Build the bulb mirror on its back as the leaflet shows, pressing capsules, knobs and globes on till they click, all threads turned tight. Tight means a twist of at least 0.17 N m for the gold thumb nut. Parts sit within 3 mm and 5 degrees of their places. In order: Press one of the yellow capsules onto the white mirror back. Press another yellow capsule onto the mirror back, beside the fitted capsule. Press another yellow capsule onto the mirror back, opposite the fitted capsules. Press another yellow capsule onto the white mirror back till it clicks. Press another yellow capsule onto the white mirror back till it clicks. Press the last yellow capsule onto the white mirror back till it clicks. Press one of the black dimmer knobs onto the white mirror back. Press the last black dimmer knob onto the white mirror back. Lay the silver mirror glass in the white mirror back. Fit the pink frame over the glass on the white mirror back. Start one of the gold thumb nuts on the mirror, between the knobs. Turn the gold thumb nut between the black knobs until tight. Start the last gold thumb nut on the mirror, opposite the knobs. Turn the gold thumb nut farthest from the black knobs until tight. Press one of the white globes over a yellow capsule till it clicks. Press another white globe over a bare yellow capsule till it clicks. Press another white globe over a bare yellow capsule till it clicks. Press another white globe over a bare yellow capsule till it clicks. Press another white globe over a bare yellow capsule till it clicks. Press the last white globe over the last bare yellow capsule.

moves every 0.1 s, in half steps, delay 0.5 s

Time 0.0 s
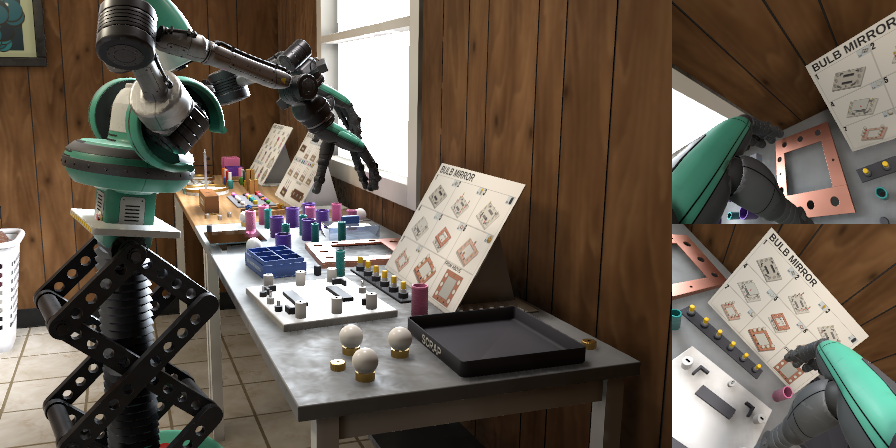C511 R502550618500600500588500548096t515488623i521606624m504606625r487607622l472604602e413477564 L500531705499600500412500452096t515512623i521394624m504394625r487393622l472396602e427499759

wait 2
Ri501500500r500489501l500498501
Ri502500500m501500500r500458494l502476507
Ri502500500m502500500r502437467l506446496
Rm502500500r503450448l507440468
Rl505463455
Rl501490465
Rl500500486
Ri500498501r500501495l500501494
R503510513t500506501i500491501m500494500e515506495 L488506516
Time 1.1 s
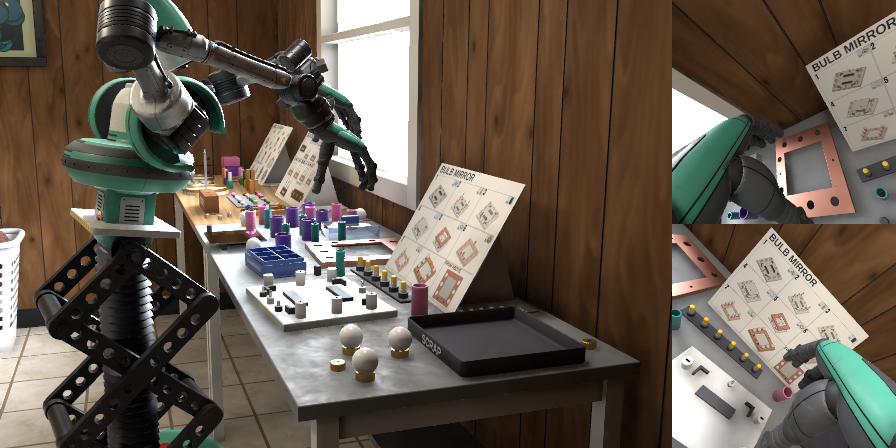C511 R502550618500600500588500548096t515488623i523605624m505606625r489549602l476561605e413477564 L500531705499600500412500452096t515512623i521394624m504394625r487393622l472396602e427499759

R508526535500498500500t500511501i500486501m500488500e542516487 L472518539500502500500
R513542557500496500500t500512501i501488500m500488500e572526482 L459530562500504500500
R520554572500496500500t500513500i501490500m500488500e595522489 L449536576500504500500
R521560579500496500500t500512500i500489500m500488500e609526499 L444538583500504500500
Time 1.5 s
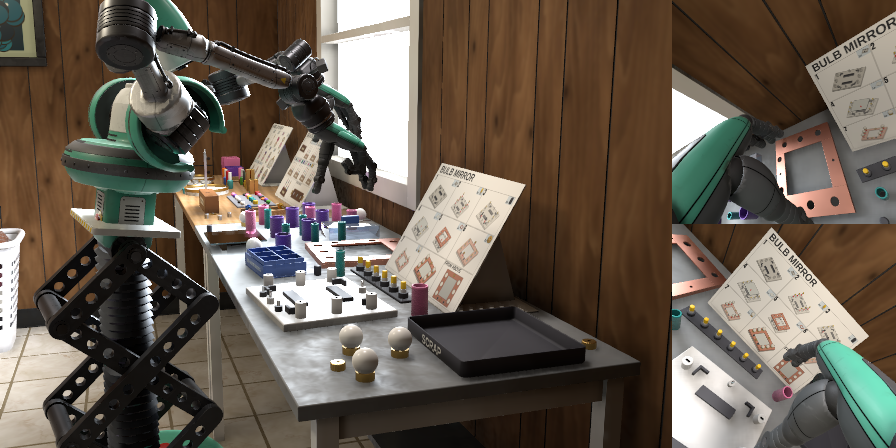C511 R502550618500600500588500548096t515488623i523605624m506606625r490539570l478538562e413477564 L500531705499600500412500452096t515512623i521394624m504394625r487393622l472396602e427499759

R520562581500496498500t500513500i500489500m500488500e613548500 L441540585500504502500
R520560581500496498500t500513500i500489500m500488500e612580497 L441538585500504502500
R521562579500496498500t500511500i500488500m500488500 L442538583500504500500
R521562579500496498500t500510500i500489500m500488500 L442540583500506500500
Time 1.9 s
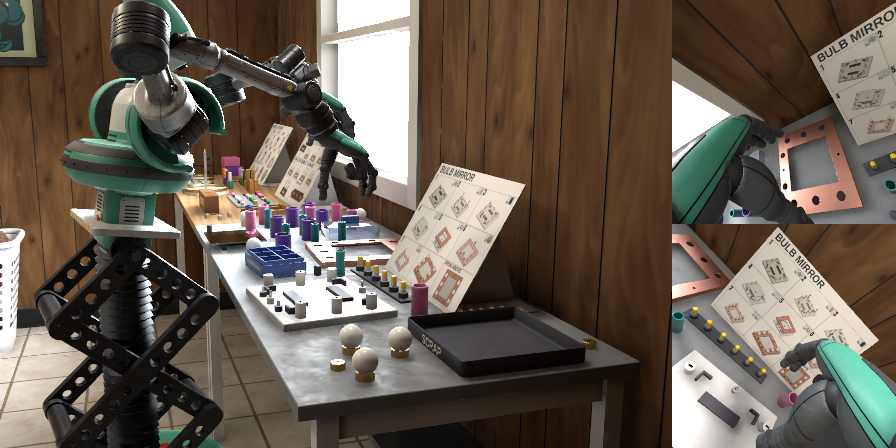C511 R505557627500600500587500549078t515500624i524591625m506594625r490540566l479539560e428481561 L494536715500600501411500453096t515512623i521394624m504394625r487393622l472396602e418503772

R521562579500496500500t500509500i500494500m500495500 L443538585
R521562579500494500500t500503500i500497500m500495500 L443538585500504502500e390518532
R521564579t500503500 L442538583500504502500
R519564578500496498500t500503499i500497499m500497499 L442540583500504500500
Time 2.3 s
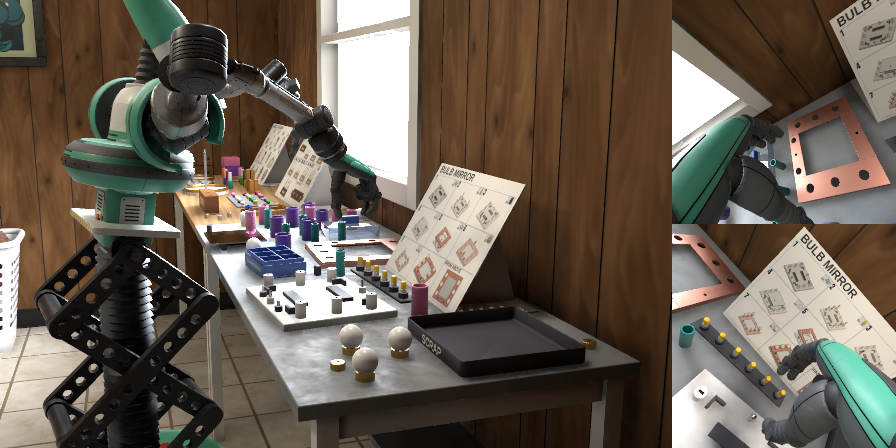C511 R509570644499600500585501553047t515516624i524577626m506579625r490540566l479539560e452498561 L481544733500600500410500456096t515512623i521394624m504394625r487393622l472396602e399510787

R518564580498494500500t501512497i499493498m500494498r500500497l500500498 L441540585500504500500
R516554572498494500500t500502500i500499500m500499500r500500499l501500500 L441540585500504500500
R513544558500494498500t500498501i500503501m500501501r500500501 L441540585500504500500
R508528537500496498500l500500501 L442538583500504500500
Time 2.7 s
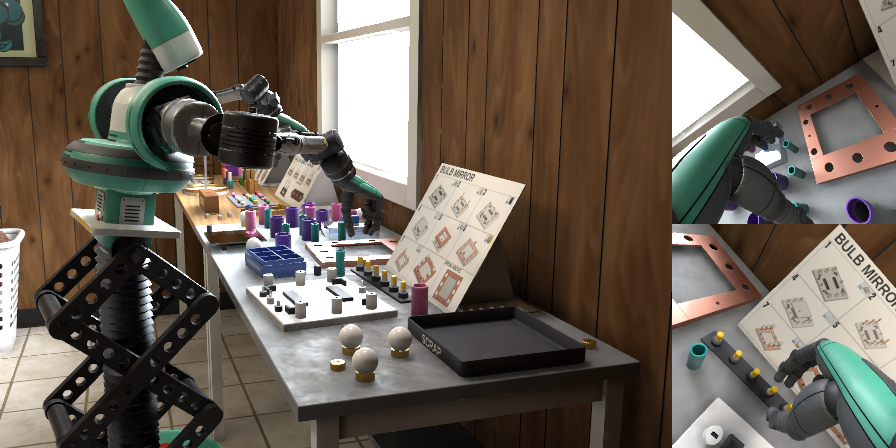C511 R513583661499600500583500556030t515524624i524568626m506569625r490540566l479539560e465536569 L469553751500600500409500460096t515512623i521394624m504394625r487393622l472396602e375515794

Ri500502500r500500501 L442538583500504500500
L444538583500504500500
Rt500499500 L443538585500504500500
L447536576500504500500
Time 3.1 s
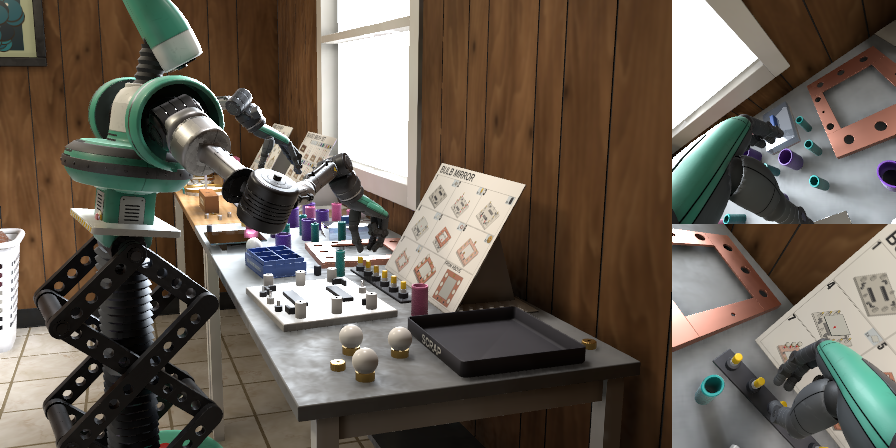C511 R517595677499600500581501558020t515530623i523564625m506566625r490540565l479539559e469554584 L456562769500600500407500463096t515512623i521394624m504394625r487393622l472396602e351518793

L457530562500504500500e461500481
L472518539e478504487
R500500500 L488506516
hold
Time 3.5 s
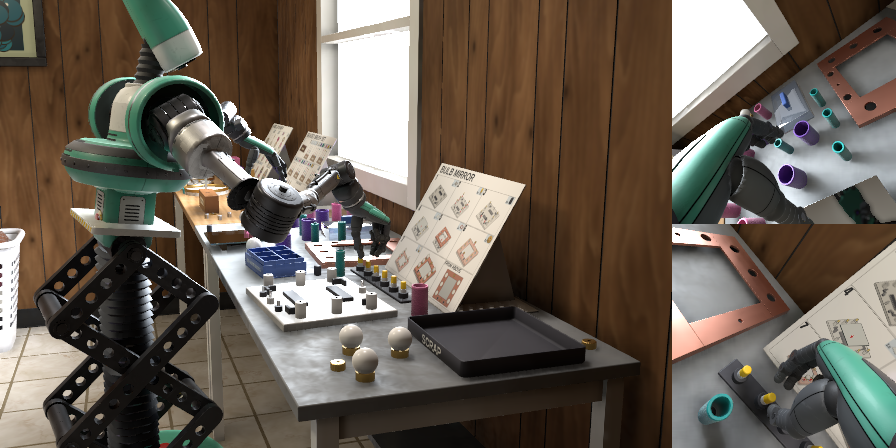C511 R518598680500600500580500559025t515527624i524567625m506567625r490540566l479539560e470556586 L443570787500600500406500466096t515512623i521394624m504394625r487393622l472396602e333517786

L500498500
Rm500499500
R500508500t500505500i500495500m500495500
R500522500
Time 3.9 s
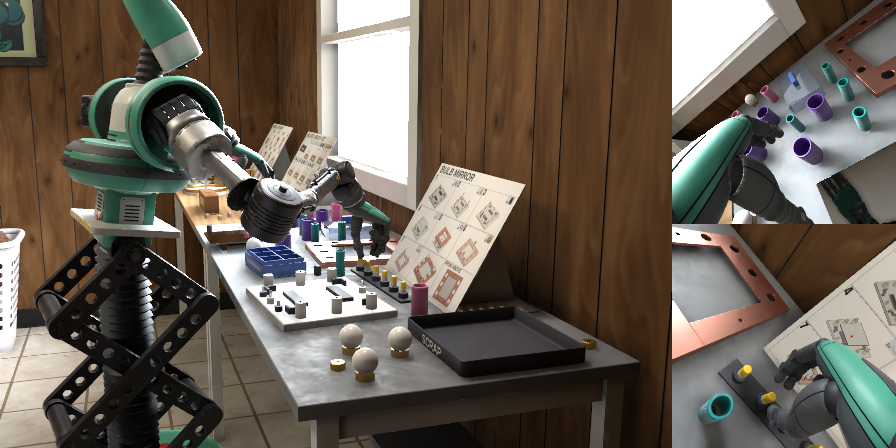C511 R518598680500600500580500560026t515526624i524567625m506567625r490540566l478539560e470556586 L435576798500600500405500468096t515512623i521394624m504394625r487393622l472396602e328517783

R498528500t500505500i500495500m500495500
R500526500t500504500i500495500m500495500
R500516500t500504500i500495500m500495500
R500508500t500504500i500495500m500495500
Rt500504500i500495500m500495500
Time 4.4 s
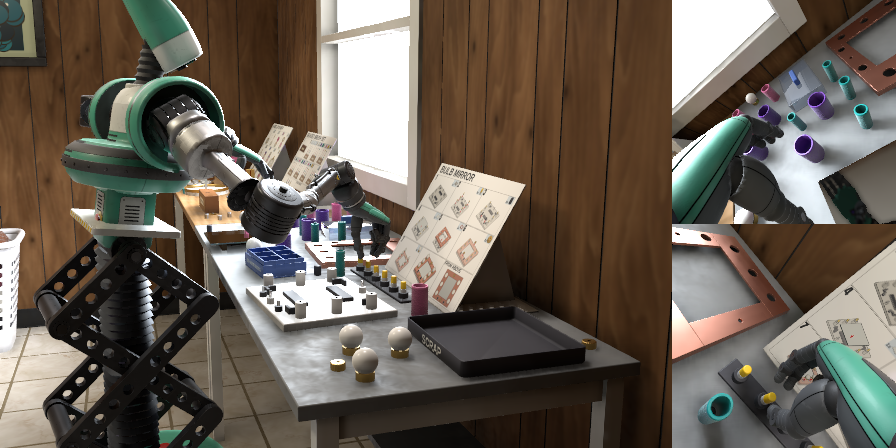C511 R518599681500600500580500560021t515529624i524565625m506564625r490540566l478539560e469557586 L435575798500600500405500468096t515512623i521394624m504394625r487393622l472396602e328517783

R500498500t500504500i500495500m500495500
Rt500499500m500499500
Rt500506498i499498499m500497498r500500499
R500496500t501512496i499496498m500495497r500500497l501500497
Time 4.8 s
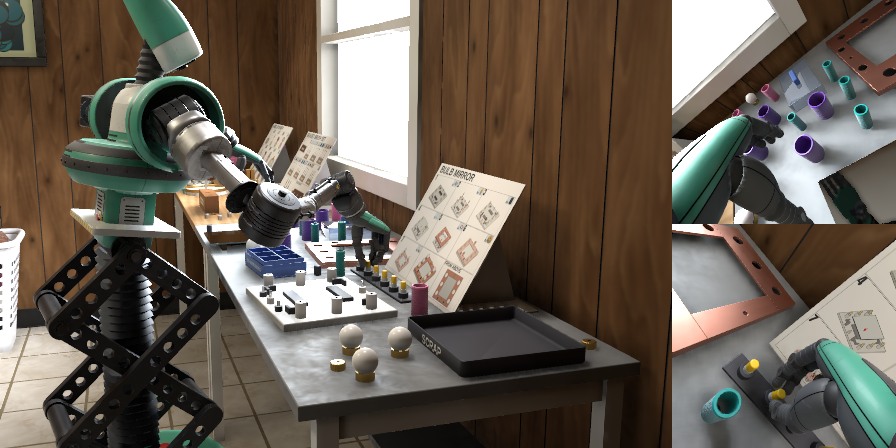C511 R518604681500600500580500560010t515534624i524559625m506558626r490540566l478539560e469558586 L435575798500600500405500468096t515512623i521394624m504394625r487393622l472396602e328517783

R498490500t501514495i499496498m500495497
R498478500t501510497m500496498r500500497
R500468500m500495497r500500497l501500497
R500470500r500500497
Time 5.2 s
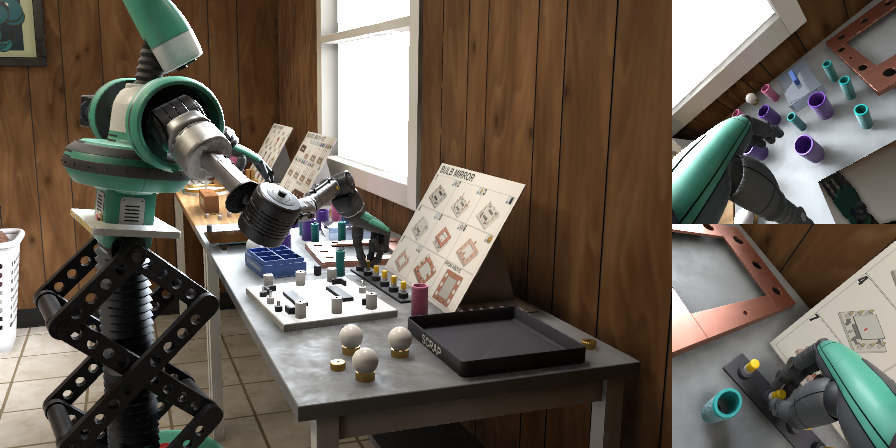C511 R518604681500600500580500560006t515534625i524555626m506555626r490540566l478539560e469558586 L435575798500600500405500468096t515512623i521394624m504394625r487393622l472396602e328517783

R500484500r500500497l500500498
Rr500500497l500500498
hold
Rr500501498l500501498
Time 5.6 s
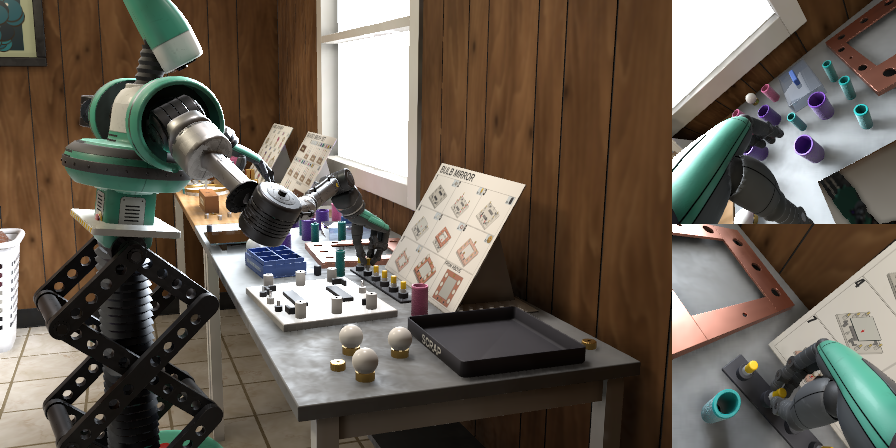C511 R518601681500600500580500560004t516537624i524556625m506555626r490540563l479539557e469557586 L435575798500600500405500468096t515512623i521394624m504394625r487393622l472396602e328517783

R504492511500498500500
R512478527500492500500
R524462547500486500500r499501499l500501499
R531450561500482500500
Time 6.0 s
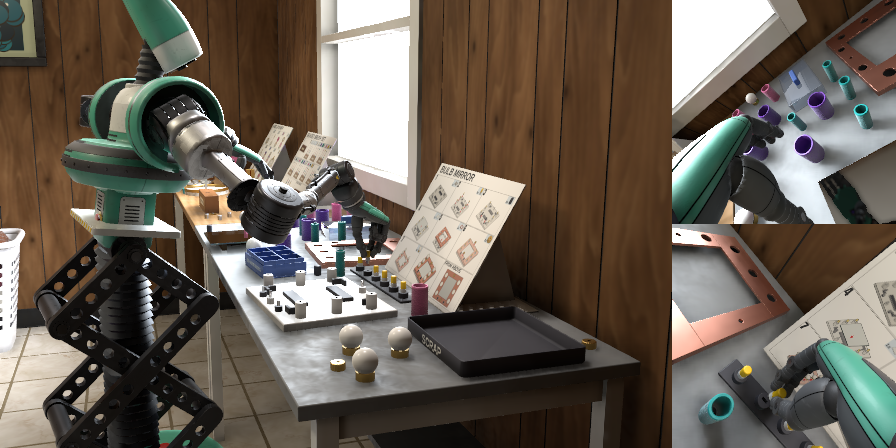C511 R518598681500600500580500560004t516536624i524555625m507556625r491540559l479539553e470556586 L435575798500600500405500468096t515512623i521394624m504394625r487393622l472396602e328517783

R533444569500480500500
R533444569500478500500r500501499l500501499
R529450560502482500500t501510497
R523462544502486500500t501512496i499494498m499494497r500502499
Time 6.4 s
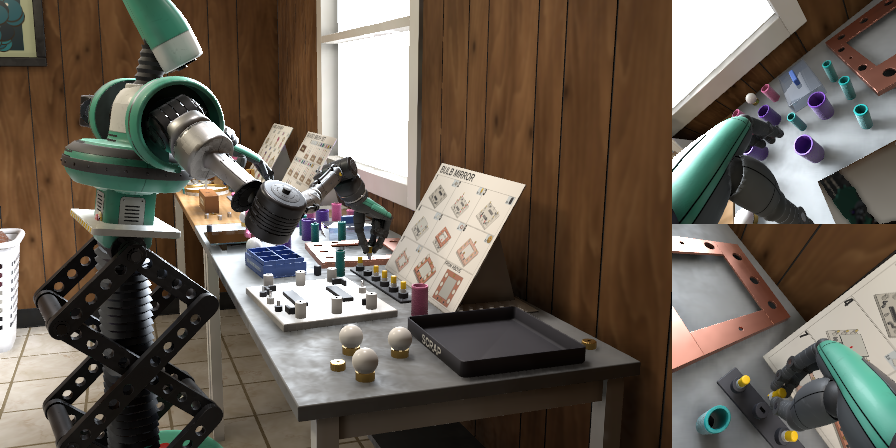C511 R521594686500600500577500564004t516536624i524555625m507555625r490541557l479541552e473557591 L435575798500600500405500468096t515512623i521394624m504394625r487393622l472396602e328517783

R513476526t501513496m499493497
R504490511
hold
Ri498493497
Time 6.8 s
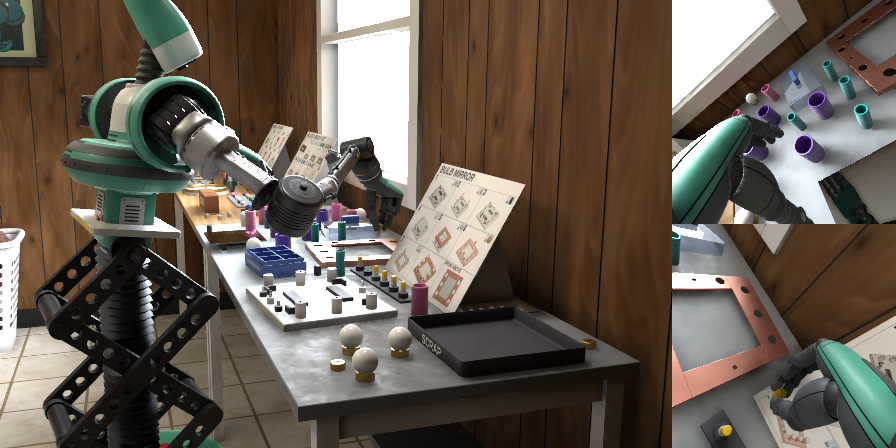C511 R528582700500600500567501574004t516536624i524555625m507556625r490542556l478542551e481556607 L435575798500600500405500468096t515512623i521394624m504394625r487393622l472396602e328517783

hold
B499498499
B495493496
R501498496500498500500 L500498498 B489486492
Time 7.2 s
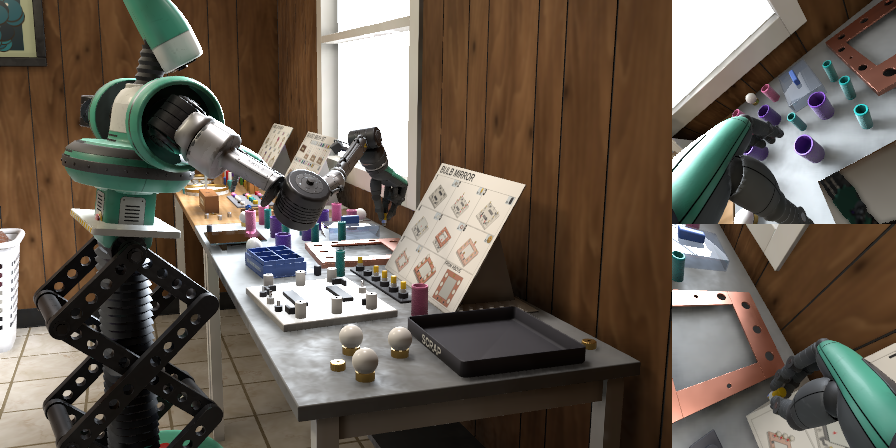C511 R529579704500600500565501576003t516537624i525555626m506555625r490543556l478542551e482555611 L435575798500600500405500468096t515512623i521394624m504394625r487393622l472396602e328517783

B483480489
B478474486
B474468482
B471464480
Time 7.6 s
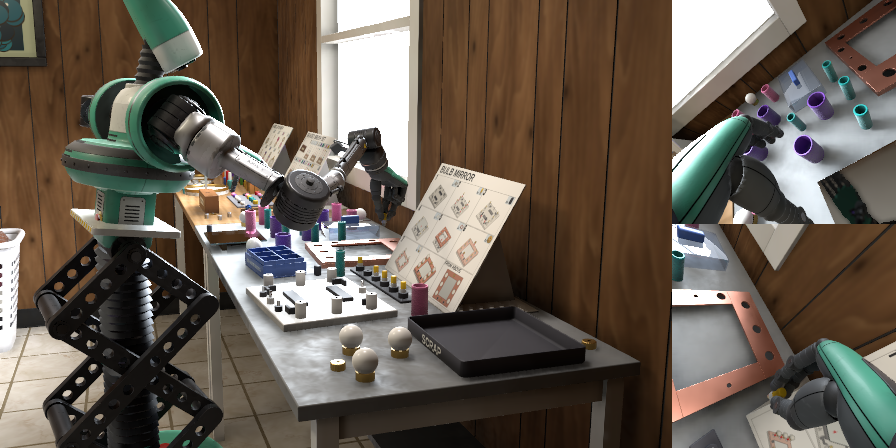C511 R529580702500600499565501576003t516537624i524555625m506555625r490543556l478542551e482555609 L436576797500600499405500468096t515512623i521394624m504394625r487393622l472396602e328517782

R500500498 B469461478
B467459477
B465458476
B465458476
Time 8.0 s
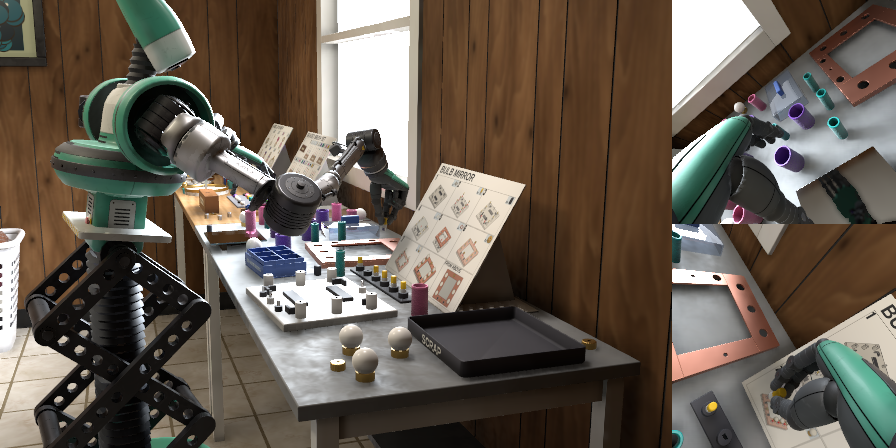C511 R528579682500600499568501574003t516537624i524555625m506555625r490543556l478542551e477555591 L438576781500600499404500472096t515512623i521394624m504394625r487393622l472396602e331517770

B467459477
B469462479
B472466481
B476470484
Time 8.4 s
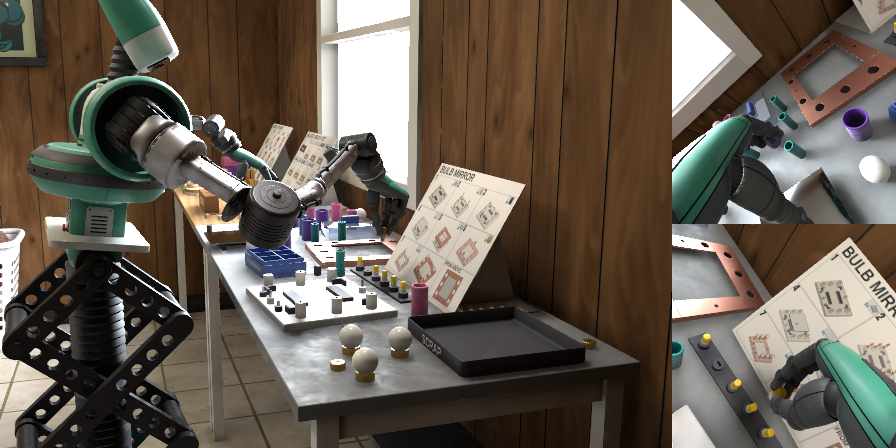C511 R525580650500600500573501569003t516537624i524555625m506555625r490543556l478542551e467555563 L442576755500600500402500479096t515512623i521394624m504394625r487393622l472396602e333517752

B481475487
B486482490
B491489493
hold
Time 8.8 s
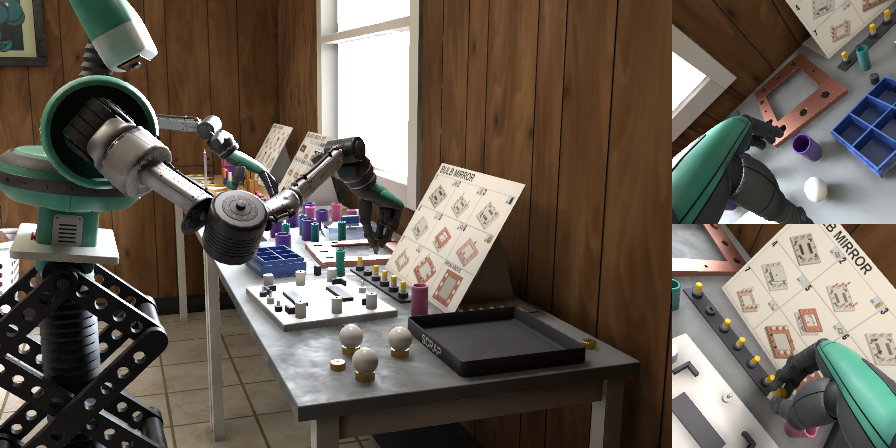C511 R519579619500600500577500564003t516537624i524555625m506555625r490543556l478542551e456555537 L443575729500600500401500485096t515512623i521394624m504394625r487393622l472396602e335517734

hold
hold
hold
hold
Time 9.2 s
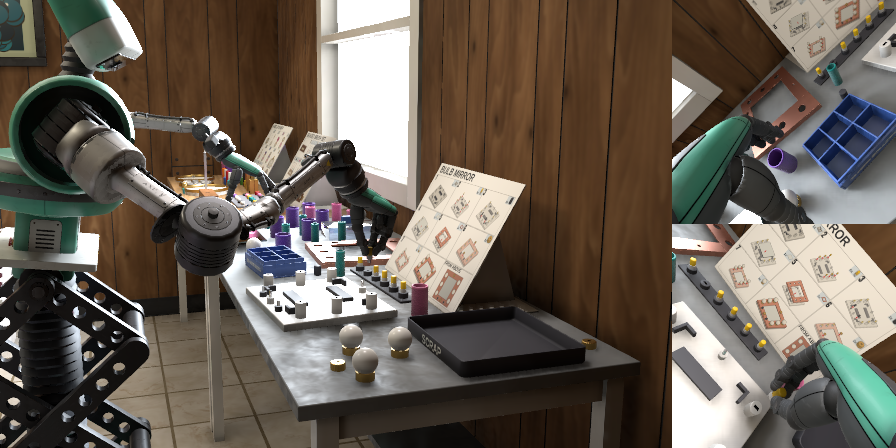C511 R516579605500600500579500562003t516537624i524555625m506555625r490543556l478542551e450555524 L443575717500600500401500488096t515512623i521394624m504394625r487393622l472396602e335517725

hold
hold
R500504502
R502522500
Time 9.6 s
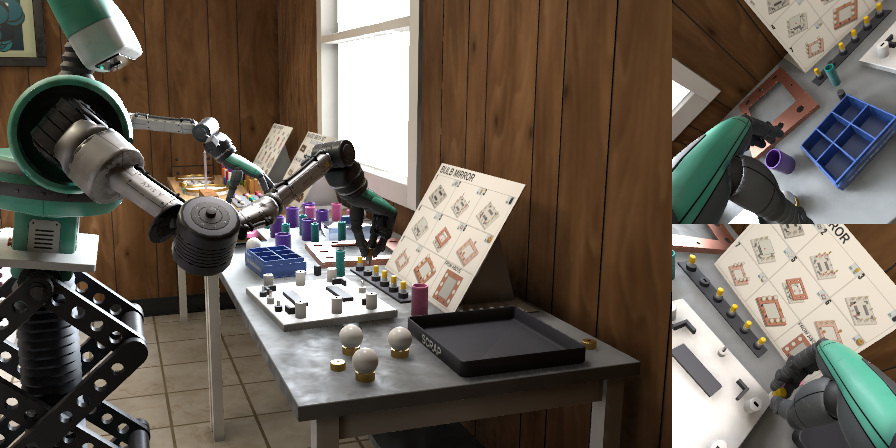C511 R516579605500600500579501562003t516537624i524555625m506555625r490543556l478542551e450555524 L443576718500600500401500488096t515512623i521394624m504394625r487393622l472396602e335517725

R504544499
R504552499
R502548500
R500528500
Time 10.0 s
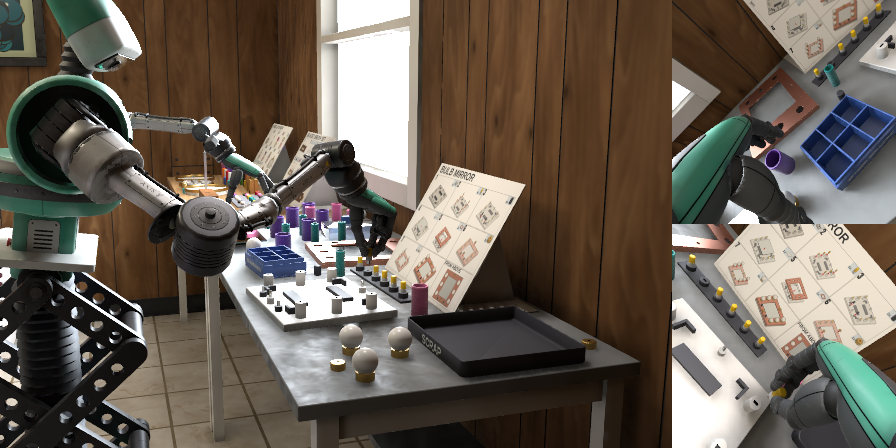C511 R516580605500600500579500562003t516537624i524555625m506555625r490543556l478542551e450555524 L443575717500600500401500488096t515512623i521394624m504394625r487393622l472396602e335517725

R500510500
hold
hold
hold
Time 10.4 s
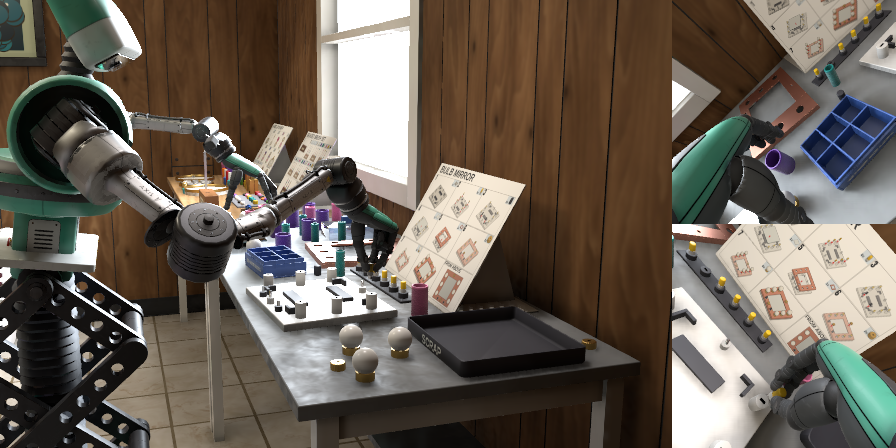C511 R516589605499600500579501562003t516537624i524555625m506555625r490543556l478542551e448558524 L443575717500600500401500488096t515512623i521394624m504394625r487393622l472396602e335517725

hold
R500508498501500496500
R501518496502502492500
R501522496
R500518498501500496500
R500510500
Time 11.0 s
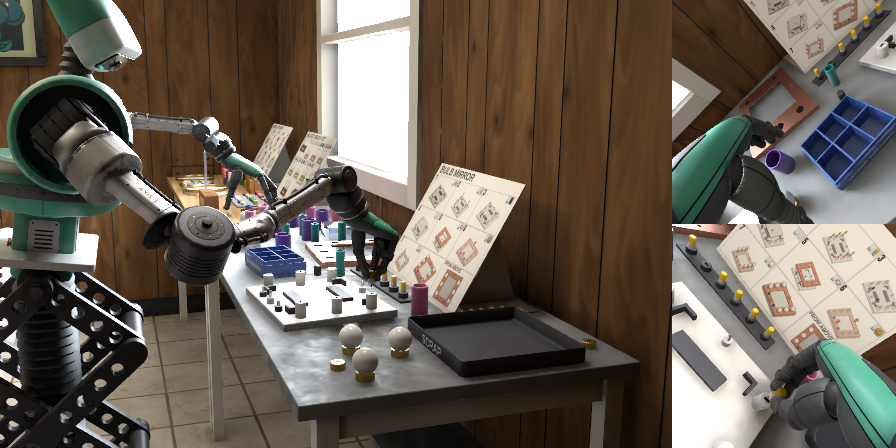C511 R516591605500600500579500562003t516537624i524555625m506555625r490543556l478542551e447559524 L443575717500600500401500488096t515512623i521394624m504394625r487393622l472396602e335517725

R498504500500500500500
hold
hold
R500508500t502515495i497491497
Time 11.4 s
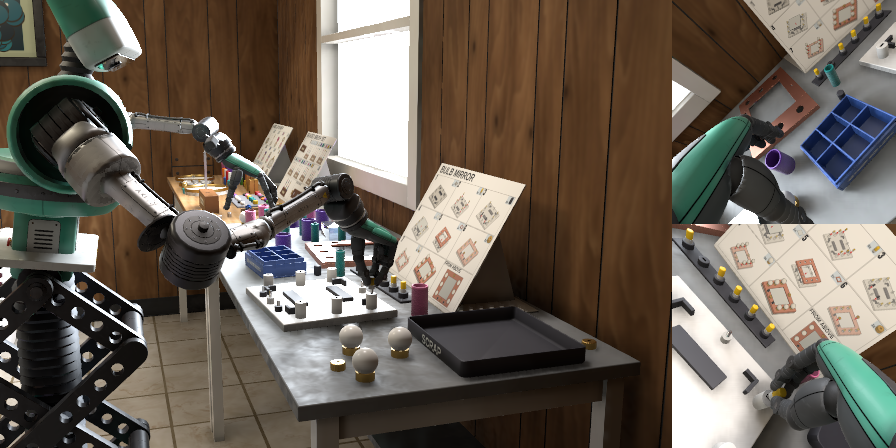C511 R517595605504600501579497561003t516537624i524555625m506555625r490543556l478542551e445560523 L443575717500600500401500488096t515512623i521394624m504394625r487393622l472396602e335517725

R500516500t502517493i497490496m499492496
R500520500t502518493
R500524498
R500526498
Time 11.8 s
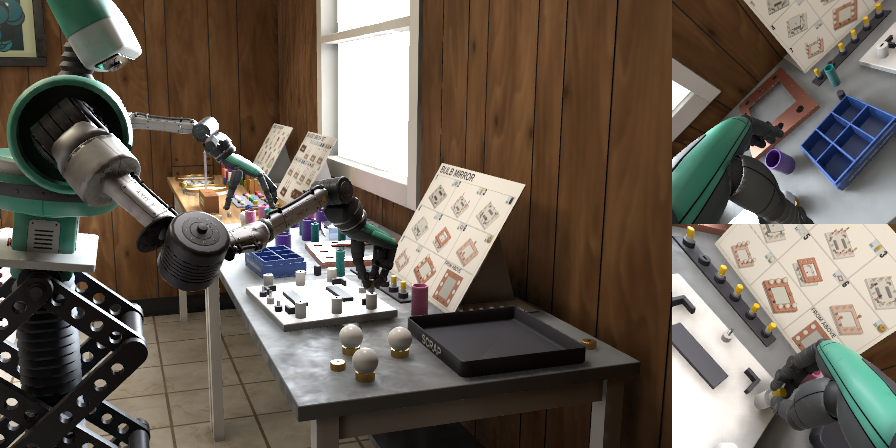C511 R517595605504600501579497561003t516537624i524555625m506555625r490543556l478542551e445560523 L443576717500600500401500488096t515512623i521394624m504394625r487393622l472396602e335517725

R500530498
hold
R500524498
R500514498
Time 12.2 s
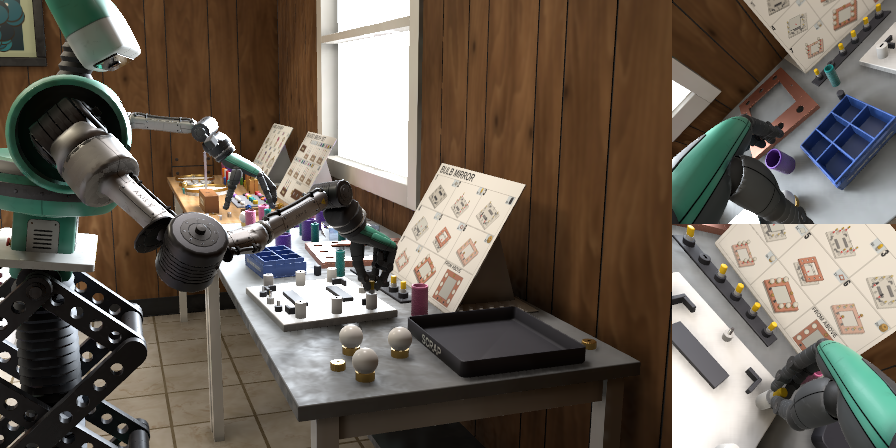C511 R517597605505600502579495561002t515538624i524555625m505554624r490543556l478542551e445561523 L443575717501600500401500488096t515512623i521394624m504394625r487393622l472396602e335517725

R500504498
R502496499
R502490499i498491496m500492496
hold
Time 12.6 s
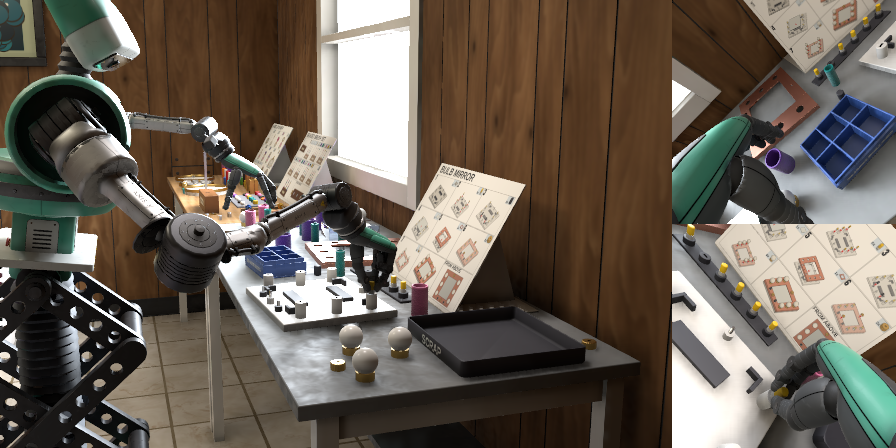C511 R517597605505600502579495561001t516538624i524555625m505553624r490543556l478542551e445561523 L443575717500600500401500488096t515512623i521394624m504394625r487393622l472396602e335517725

hold
R502496500t501513495i498493497m500495497
R502498500t500504498i499497499m500499499
Rt500499500i500501500m500502501
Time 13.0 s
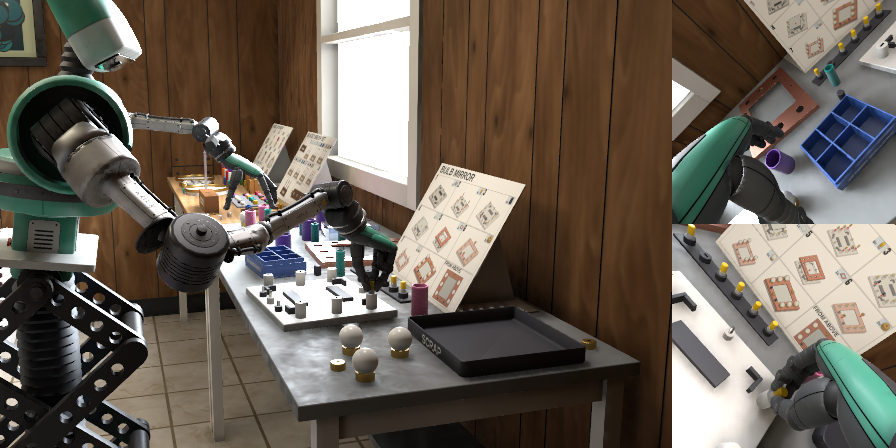C511 R517597605503600501579497561002t516538624i524555625m505553624r490543556l478542551e445561523 L443576717500600500401500488096t515512623i521394624m504394625r487393622l472396602e335517725

R502492500t500499500i500501500m500502501
R500476500t500499500i500502500m500503500
R501460504t500499500i500502500m500503500
R516450526500500502500t500495500i500506500m500508500r500499501l500499501
R534450555t499491500i500509500m500511501r500499502
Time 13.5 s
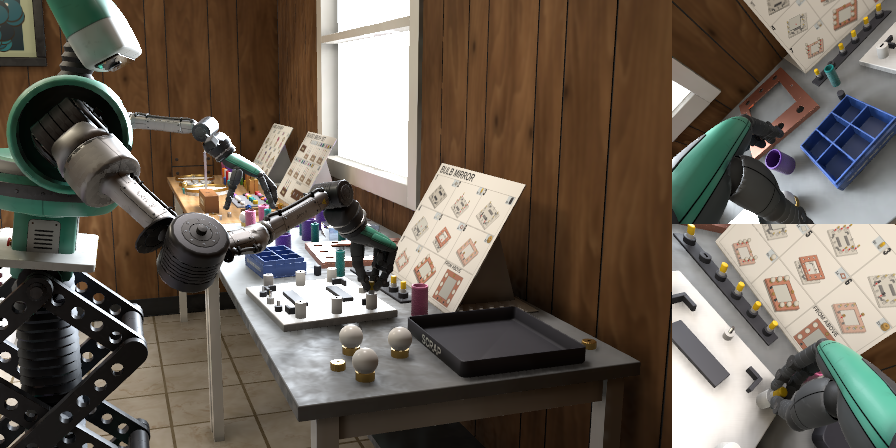C511 R517597605504600501579497561003t516536624i524556625m505553624r490543556l478542551e445561523 L443575717500600500401500488096t515512623i521394624m504394625r487393622l472396602e335517725

R549470579499500504500t499493500m501509501r500498506l501498505
R555496589499502504500r500499504l501499503
R552532586500502502500m501502500r500499507l501499506
R546558574500502500500l500499504
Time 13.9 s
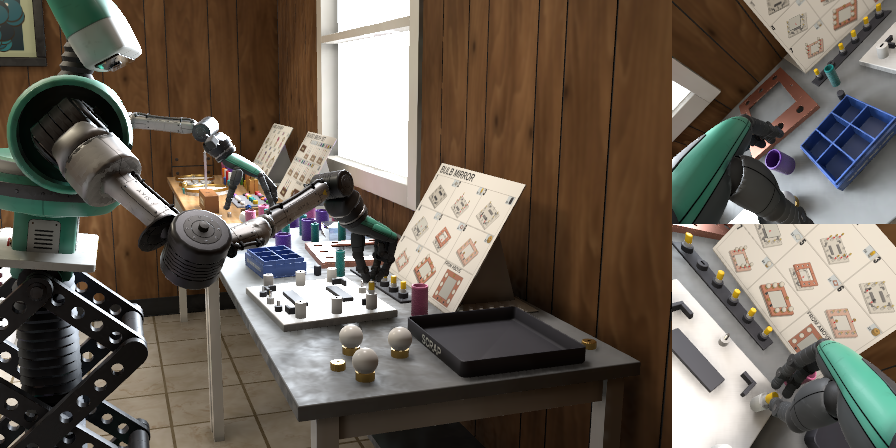C511 R519588608503600501579497561013t516532624i524561625m505560625r490542556l478542551e448559525 L443575717500600500401500488096t515512623i521394624m504394625r487393622l472396602e335517725

R536560558500502500500r500499503l500499504
R525546541i499500500r500500502
R513528522r500500501
hold
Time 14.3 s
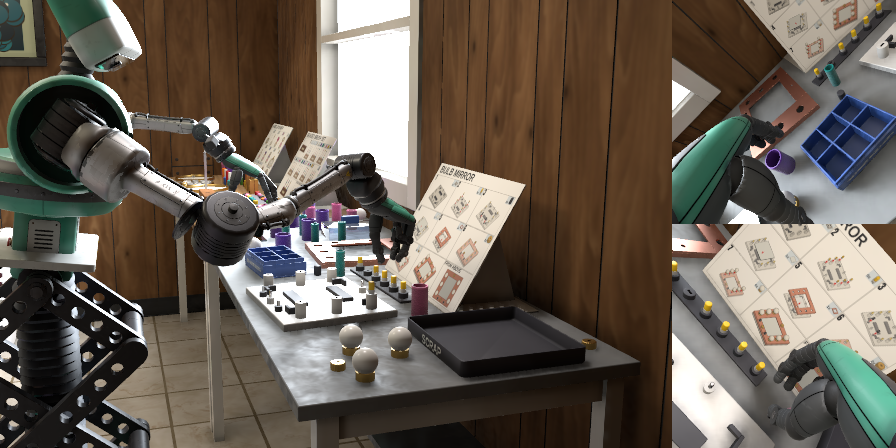C511 R530588624500600500580500560025t515527624i524567625m506567625r490541562l479540556e456554546 L443576717500600500401500488096t515512623i521394624m504394625r487393622l472396602e335517725

hold
R500502498
hold
R500500500
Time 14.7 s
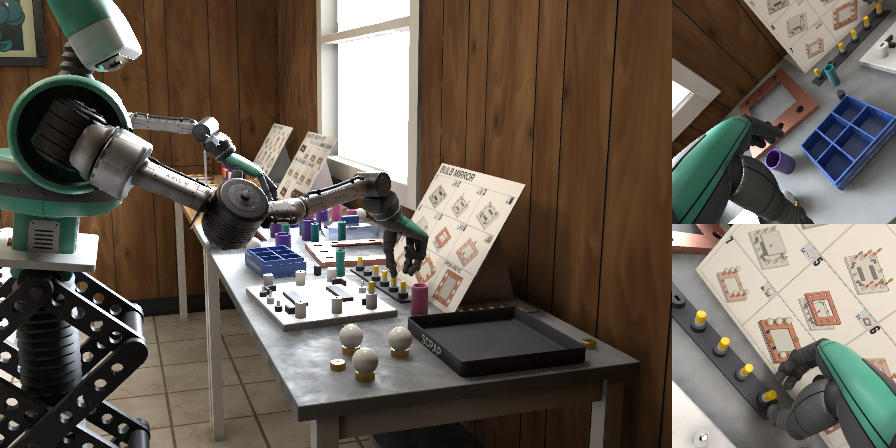C511 R536598634500600500580500560026t515527624i524567625m506567625r490540566l478539559e456552560 L443576717500600500401500488096t515512623i521394624m504394625r487393622l472396602e335517725

R500502500t500502500i500498500m500497500
R500512498500500502500t500504500i500496500m500495500
R503522497i500496500m500495500
R502524499t500504500i500496500m500495500
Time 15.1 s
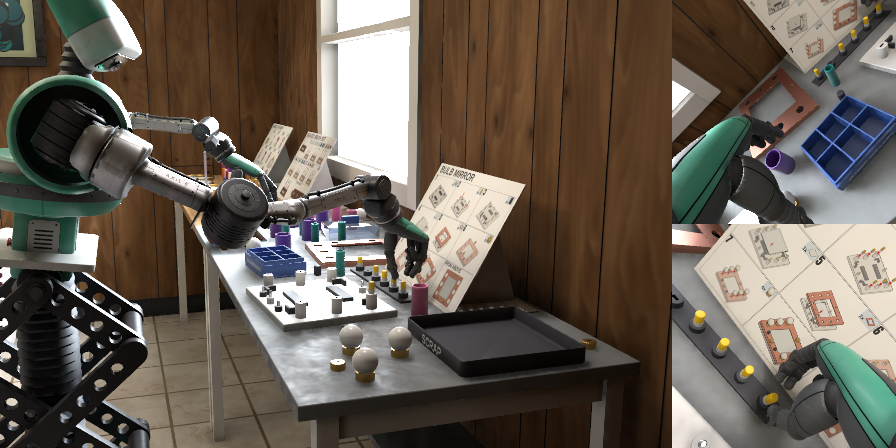C511 R536598633500600500580500560026t515527624i523567625m506567625r490540566l478539559e456552560 L443575717500600500401500488096t515512623i521394624m504394625r487393622l472396602e335517725

R500522500t500503500i500496500m500495500
R498514500t500503500i500496500m500495500
Rt500503500i500495500m500495500
Rt500504500i500495500m500495500
R500498500i500495500m500495500
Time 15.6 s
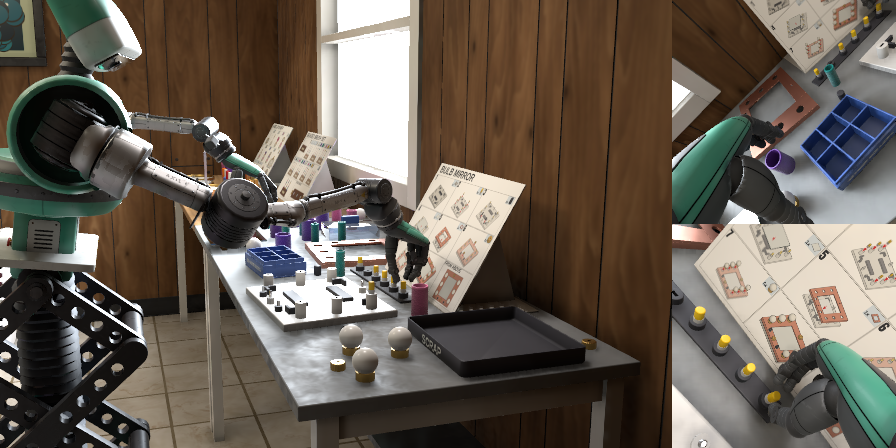C511 R536601633500600500580501560018t515530624i523563625m506562625r490540566l478539559e456553561 L443575717500600500401500488096t515512623i521394624m504394625r487393622l472396602e335517725

Rt500499500i500495500m500499500
Rt500504499i500498499m500498498
R500494500t501510497i499497498m500496497r500500498l500501498
R500486500t501514496i499497498m500495497r500500497l501500497
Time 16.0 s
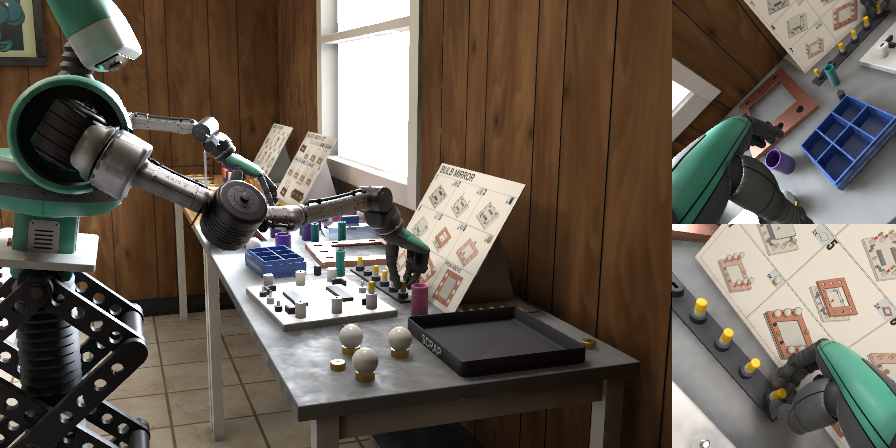C511 R536604633500600500580500560008t515534624i523558625m506556626r490540566l478539559e455554561 L443575717500600500401500488096t515512623i521394624m504394625r487393622l472396602e335517725

R500472500t501510497m500495498r500500497l501501497
R500466500i499495498r500500497l501501497
R500474500m499494497r500500497
Rt500509497r500500497l500500498
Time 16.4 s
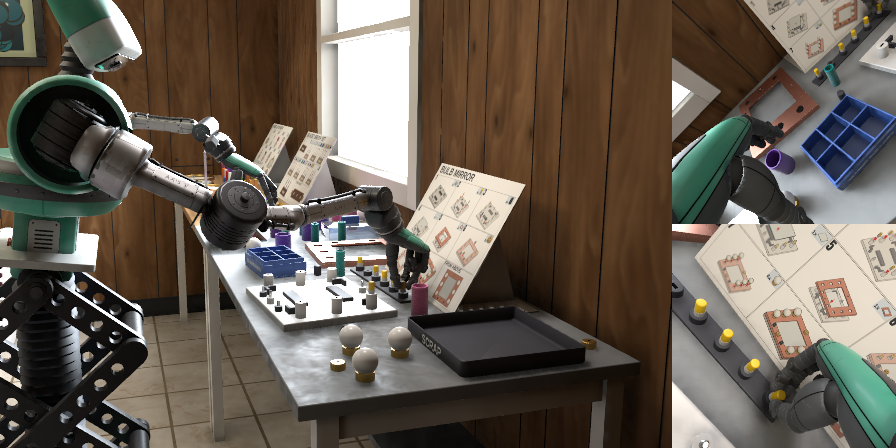C511 R536604633500600500580500560006t515534624i524555625m506554625r490540566l478539559e455553561 L443575717500600500401500488096t515512623i521394624m504394625r487393622l472396602e335517725

Rr500500497l500500498
Ri499494498m500495498l500500498
R497496497t501510497r500501497l500501498
R485482486l500501498
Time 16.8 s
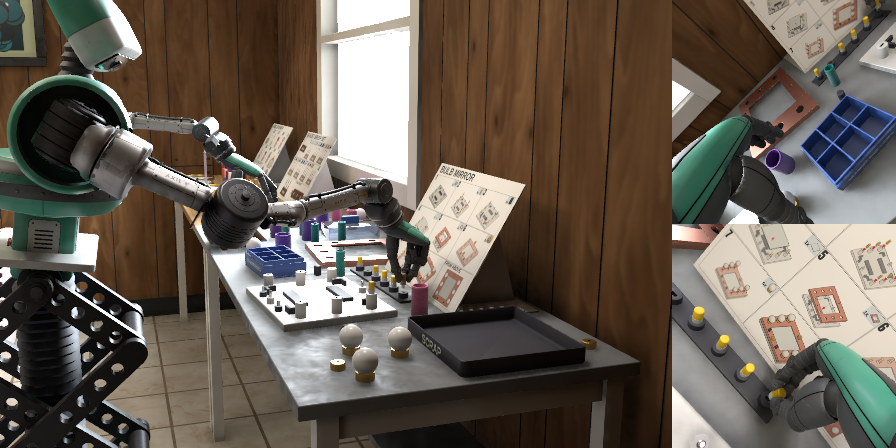C511 R536598633500600500580500560004t516536624i524556625m507555625r490540562l479540555e456552560 L443575717500600500401500488096t515512623i521394624m504394625r487393622l472396602e335517725

R472468471e500510447
R458458453500498500500t500511497i498493498r499501499l500501499
R444458442t500512496i498492497m500494497
R435470434r500501499
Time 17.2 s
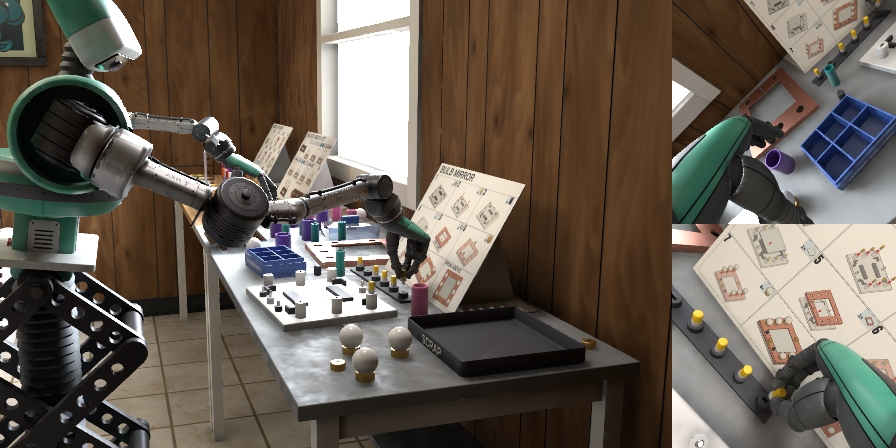C511 R536598633500600500580500560003t516536624i524556625m506553625r490540559l479540553e456552560 L443575717500600500401500488096t515512623i521394624m504394625r487393622l472396602e335517725

R430484430500498502500t501513496m499493497r500501499
R429494428
R429498428500498502500
R429502428
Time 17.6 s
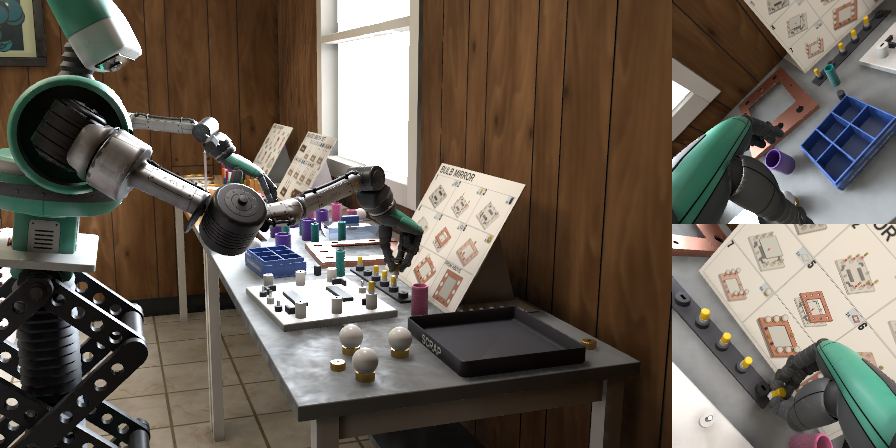C511 R529591626500600500580500560003t516537624i524556625m506553625r490542557l478542551e455556545 L443576717500600500401500488096t515512623i521394624m504394625r487393622l472396602e335517725

R432506433500498502500i497490497m500497499e456492414
R446512448e464488432
R465516465t501512496i497487496m501500501
R482514481t501510497i497488496m501501501
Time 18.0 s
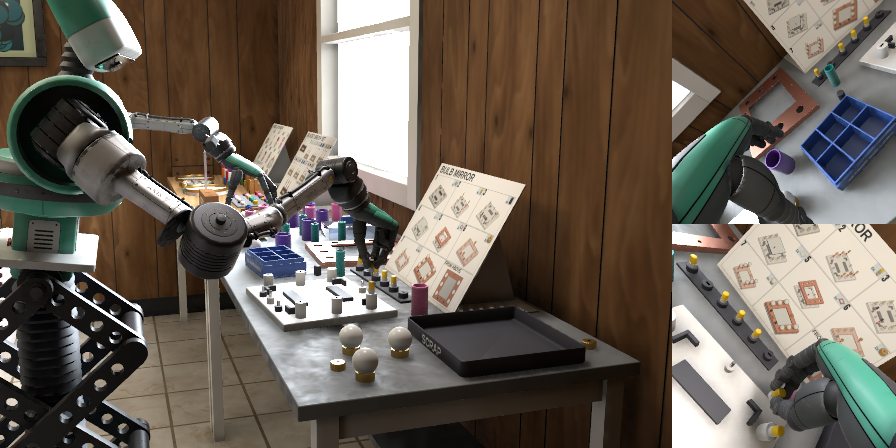C511 R512588609500600500579499561001t516537624i525556625m506551624r490543556l478542551e447560526 L443575717500600500401500488096t515512623i521394624m504394625r487393622l472396602e335517725

Rt500508497i497489496m501502501r500501500
R500500500i497491496m500502501
hold
R500502500
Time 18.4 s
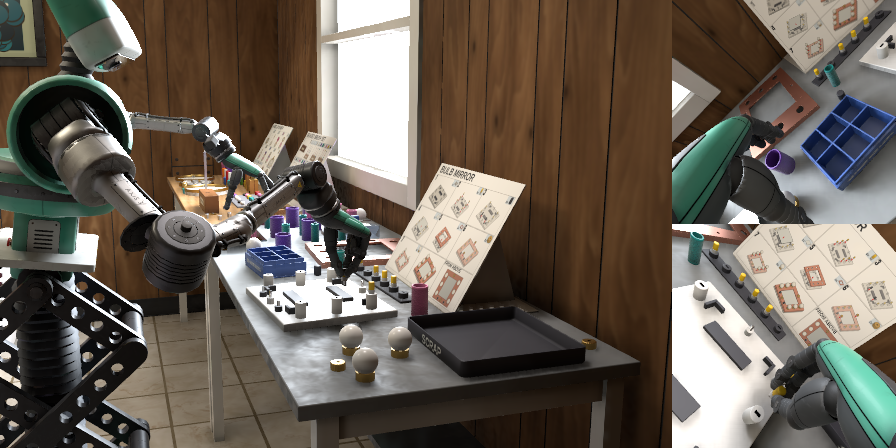C511 R501590599500600500578500562000t515539624i524557626m505549623r490543556l478542551e440558511 L443575717500600500401500488096t515512623i521394624m504394625r487393622l472396602e335517725

R500508498504500499500i497488496
R499516498511500498500
R499520498
R499518498
